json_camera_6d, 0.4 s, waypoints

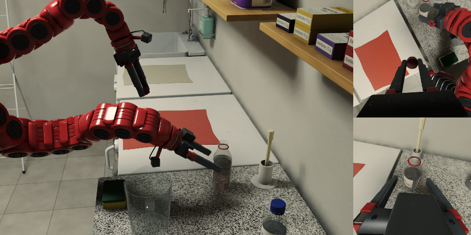R 103 124 1047, 78 44 45, 25 44 -86, 80. L -103 -85 1111, 34 86 38, -27 48 -84, 30. Camera 688, 0 -89 -46
{"right": {"position": [0.103, 0.124, 1.047], "rotation": [0.578, -0.783, -0.228, 0.252, 0.437, -0.863], "gripper": 0.080}, "left": {"position": [-0.103, -0.085, 1.111], "rotation": [0.900, -0.187, -0.393, -0.267, 0.476, -0.838], "gripper": 0.030}}

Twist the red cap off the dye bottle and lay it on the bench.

{"right": {"position": [0.102, 0.046, 0.998], "rotation": [0.534, -0.836, -0.128, 0.444, 0.406, -0.799], "gripper": 0.080}, "left": {"position": [-0.099, 0.019, 1.086], "rotation": [0.857, -0.161, -0.489, -0.363, 0.485, -0.795], "gripper": 0.000}}
